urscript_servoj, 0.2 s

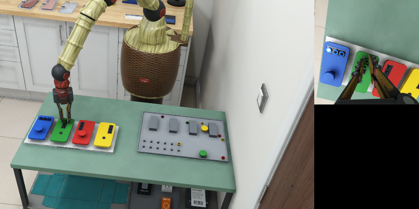R joints 30 43 31 67 0 38 -55, 615 -335 56, 0 0 -100, -42 91 0, 15. Torso joints 300. Base. Camera 1853 207 1220, -78 -6 -62, -14 99 9
servoj([0.5229, 0.7576, 0.5450, 1.1654, 0.0066, 0.6694, -0.9602])
rq_move(227)
set_torso([0.300])
set_base([0.000, 0.000, 0.0000])

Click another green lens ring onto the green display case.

servoj([0.5225, 0.7603, 0.5463, 1.1648, 0.0071, 0.6658, -0.9601])
rq_move(198)
set_base([0.000, 0.000, -0.0001])
